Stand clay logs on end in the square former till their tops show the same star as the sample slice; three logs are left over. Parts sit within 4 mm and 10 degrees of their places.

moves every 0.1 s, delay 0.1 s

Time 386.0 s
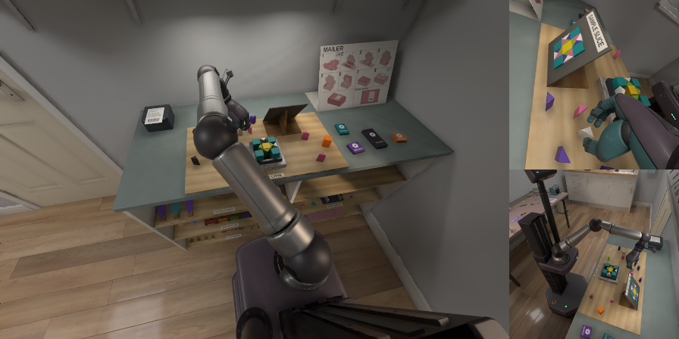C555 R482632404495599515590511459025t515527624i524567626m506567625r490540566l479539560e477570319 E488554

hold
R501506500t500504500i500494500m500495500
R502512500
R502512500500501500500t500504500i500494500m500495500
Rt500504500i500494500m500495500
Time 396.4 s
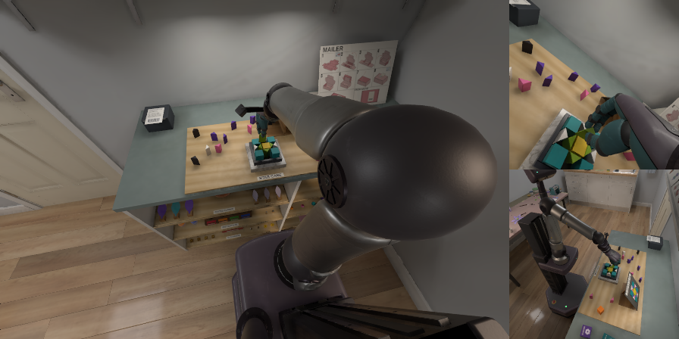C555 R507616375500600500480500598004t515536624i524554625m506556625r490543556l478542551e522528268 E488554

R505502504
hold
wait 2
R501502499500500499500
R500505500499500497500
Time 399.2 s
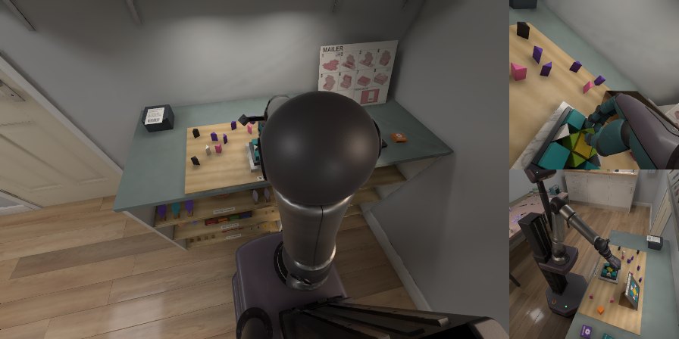C555 R508626376502600497480503598006t515535625i525554626m506557625r490543556l478542551e512530275 E488554

Rt500491499i501510499m500510499r500499502l500499501
Rt500493500i500511500m500508500r500496504l501497503
Rt500497500i499508500r500499505l501498505
Ri499503500r500499503l500499503
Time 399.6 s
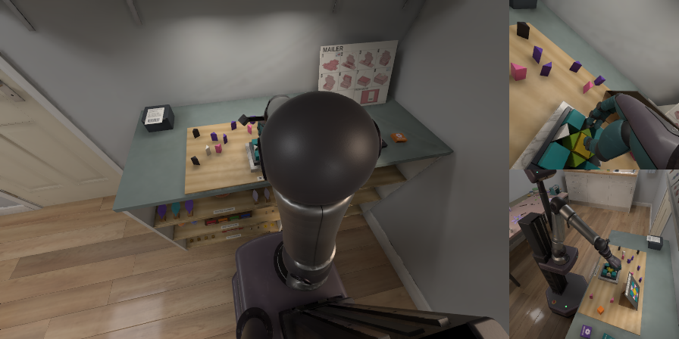C555 R508626376502600497480503598024t515527624i525565625m506566625r490540559l479539553e512530275 E488554

R501496499r500501504l500500502
R501489499l500500502
R501482499r500501503
R501478499r500500502l501500502
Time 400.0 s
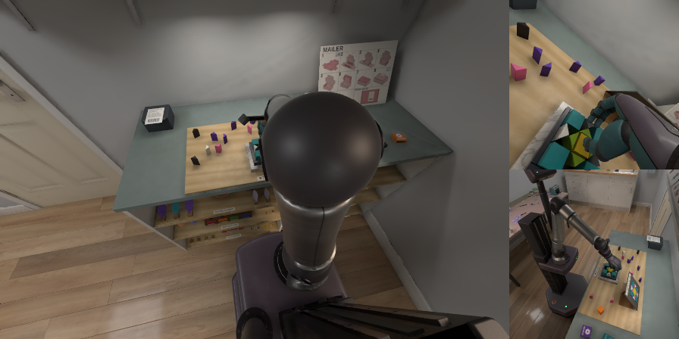C555 R508624376502600497480503598024t515527624i524566625m506566625r490541563l478539557e514530273 E488554

R502481499
Rr500499501l500500502
R501494499r500499501
Rl500500501
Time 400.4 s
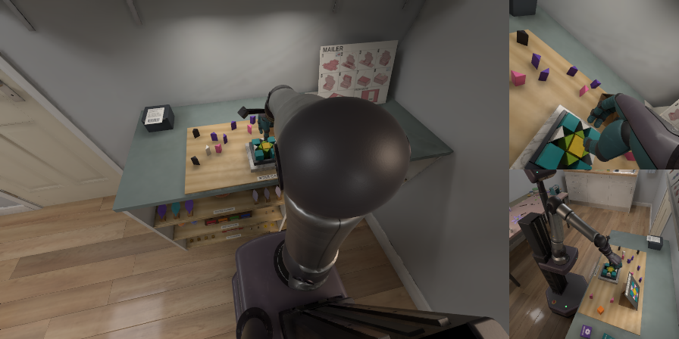C555 R508619376502600497480503598024t515527624i524566625m506566625r490541565l479539559e516529271 E488554

hold
hold
R501497499
R501494499
R501491499
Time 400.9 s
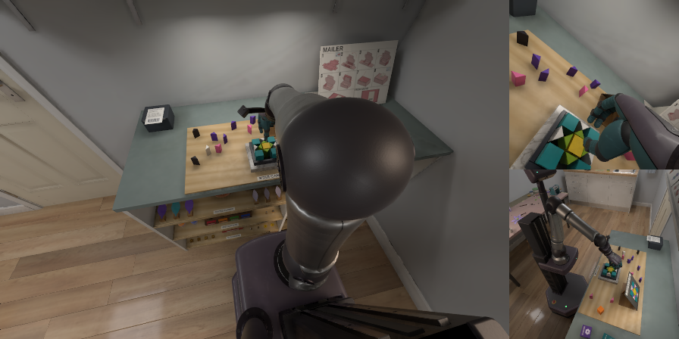C555 R508618376502600497480503598024t515527624i524566625m506566625r490540566l479539559e517529271 E488554

R501491500
R500493500
hold
R501498499
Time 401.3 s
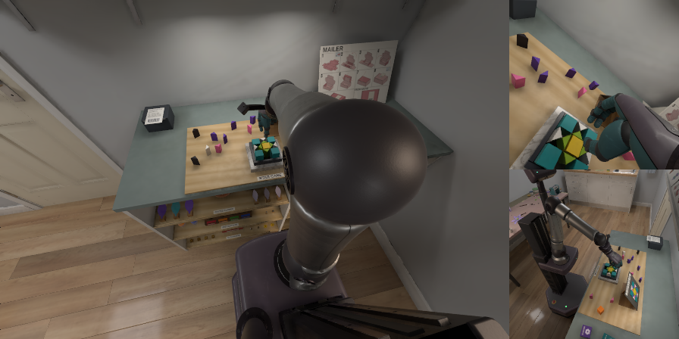C555 R508616376502600497480503598024t515527624i524566625m506566625r490540566l479539559e518529270 E488554

hold
hold
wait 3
R501501500
hold
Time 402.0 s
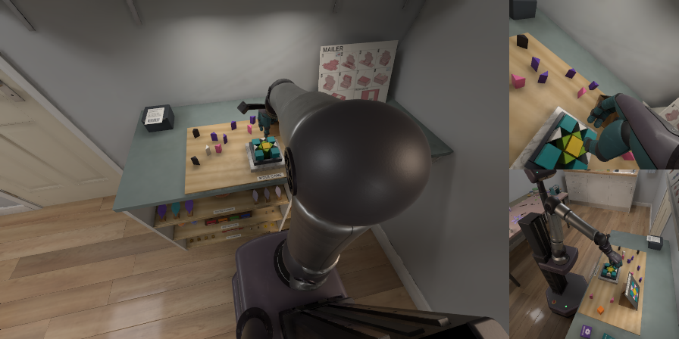C555 R508616376502600497480503598024t515527624i524566625m506566625r490540566l479539559e518529270 E488554

R501502501499500500500e500500504
R501502501e503500505
R501503501498500500500e505500505
R500502501e507500505
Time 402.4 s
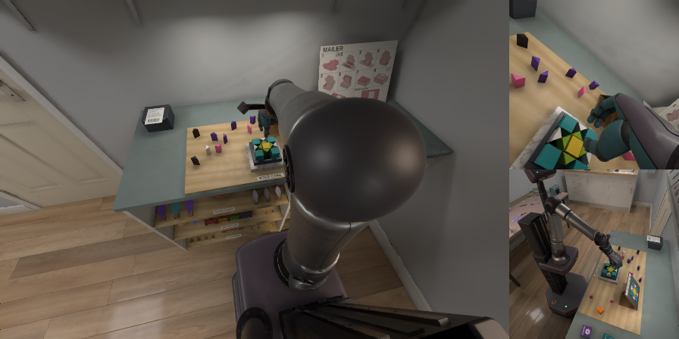C555 R508616377503600496480504598024t515527624i524566625m506566625r490540566l479539559e518529271 E488554

R500502501499500501500e508499505
R500500502e509499505
R501499502e510499504
R501498502500500501500e511499504
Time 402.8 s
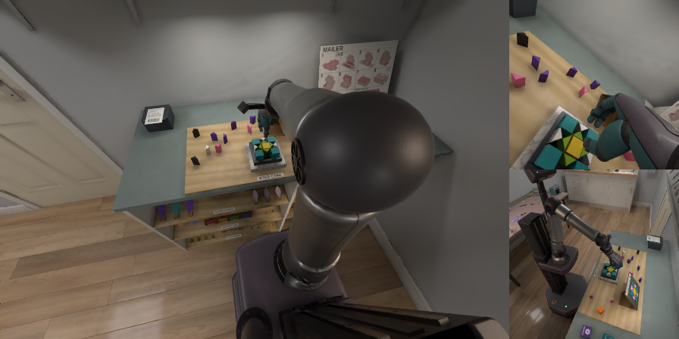C555 R508617377502600495480506598024t515527624i524566625m506566625r490540566l479539559e521529273 E488554

R500496502e511499503
R500494503500500502500e511499502
R500493503501500501500e511500501
R501492502e510500499
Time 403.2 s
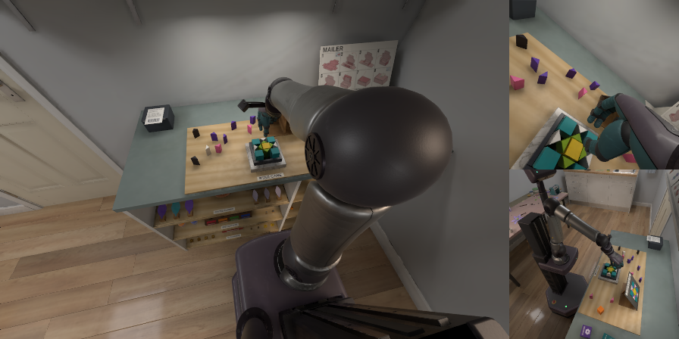C555 R508616378501600495480505598024t515527624i524566625m506566625r490540566l479539559e525529274 E488554

R500491502502500501500e509500498
R500490502502500501500e508499497
R500490502502500501500e508499497
R500490501502500500500e507499497
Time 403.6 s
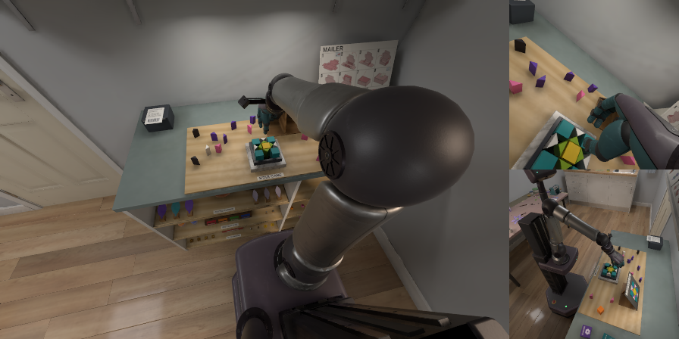C555 R508613379500600497480503598024t515527624i524566625m506566625r490540566l479539559e528528273 E488554

R501491501502500500500e505500497
R501492501502500500500e504500497
R501493501502500500500
R501494500
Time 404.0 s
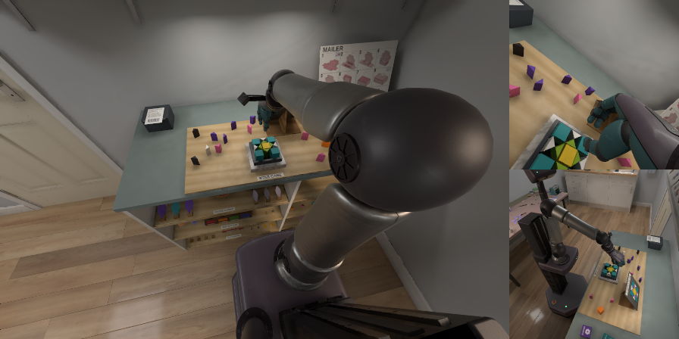C555 R508611380500600499480501598024t515527624i524566625m506566625r490540566l479539559e529528272 E488554

R500496500
hold
hold
hold
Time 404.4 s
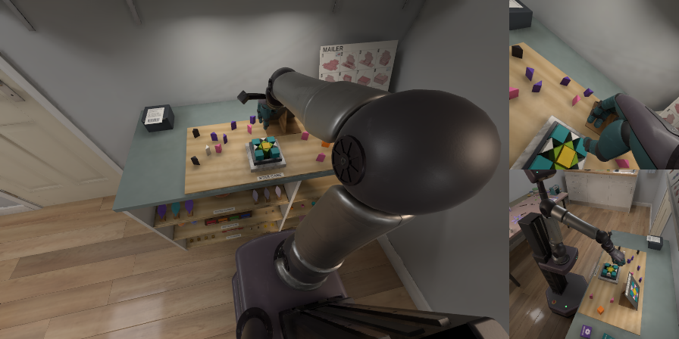C555 R507609380500600500480500598024t515527624i524566625m506566625r490540566l479539559e529528272 E488554

R493497498501503500500t500502500m500499500
R484495497500508500500t501507499i499498500m500497500r500500499l500500499
R471495496500515500500t500501500i499500500m500499500r500500501l501500500
R460496495500522500500t500505499i500498500m500498499r500500499l500500499
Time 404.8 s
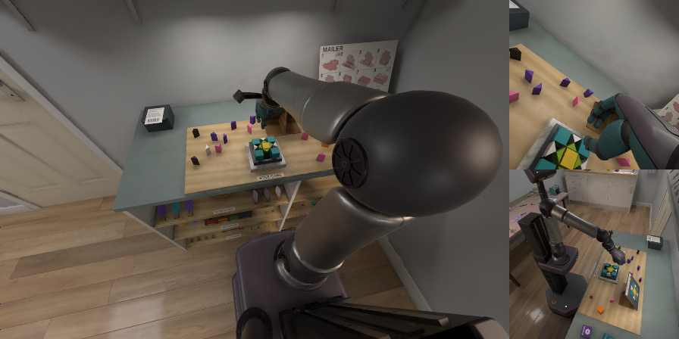C555 R503608380500600499488501599018t515531624i523565625m506564625r490540565l479539559e529528272 E488554

R453498495500528500500t500499500i501500500m500499500r500500501l500500501
R448498495501535500500t500504499i500498499m500498499r500500499l500500499
R447498495501539500500t500499501i500498501m500499501r500500501l500500501
R447498495502542500500t500501500i500499500m501500500e471508537
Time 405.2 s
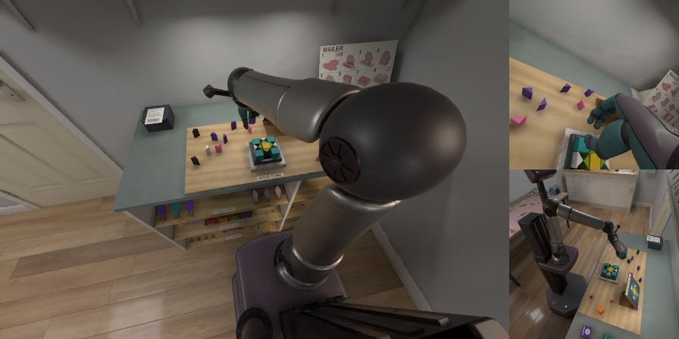C555 R487608378500600499523501597015t515533624i524564625m506563625r490540565l478539559e524529277 E488554

R449499495502543500500t500505499i500497500m500498500r500500498l501501498
R451501495501544500500t500498500i500499500m500500501r499500500l501500500
R452505495501544500500m500500501r500500501
R453509494500543500500m500501500
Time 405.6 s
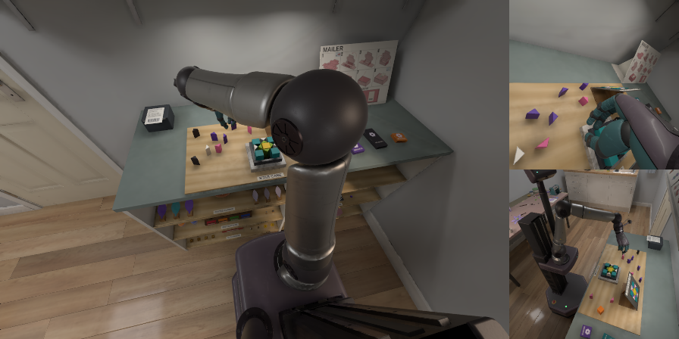C555 R470608377500600500566500575015t515532624i524562625m506562626r490540566l479539559e512533291 E488554

R454516494500543500500
R455523494500543500500
R460533495500542500500
R467545495500540500500
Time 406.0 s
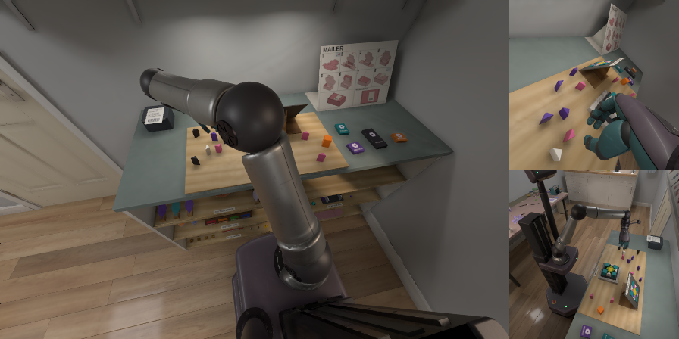C555 R455615375500600501594500534017t515531624i524562625m506563625r490540566l479539560e493546303 E488554

R476549496500534500500
R487543497500525500500
R494530499500515501500
R499516499500508501500
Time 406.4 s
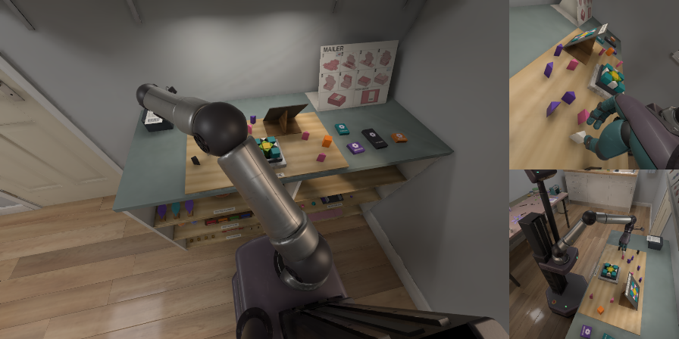C555 R448630374501600501600499502017t515531624i524562625m506563625r490540566l479539560e483557311 E488554

hold
hold
hold
hold
Re503501505
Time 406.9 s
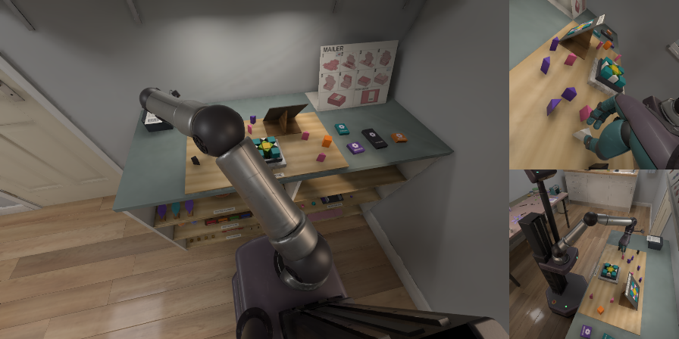C555 R448631374500600501600500499017t515531624i524562625m506563625r490540566l479539560e482558312 E488554

Re508501510
Re512502515
Re514503517
Re514505518
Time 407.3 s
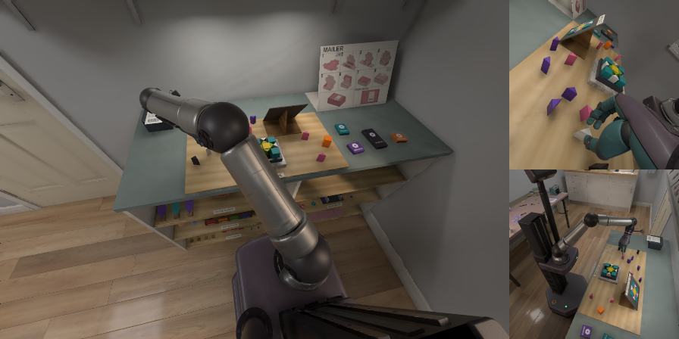C555 R448632374500600500600500500017t515531624i524562625m506563625r490540566l479539560e485559315 E488554

Re514506518
R501500499t500501500i500497500m500498500e514507518
R502504499t500504500i500495500m500495500e510507515
R502511500i500495500e505507511
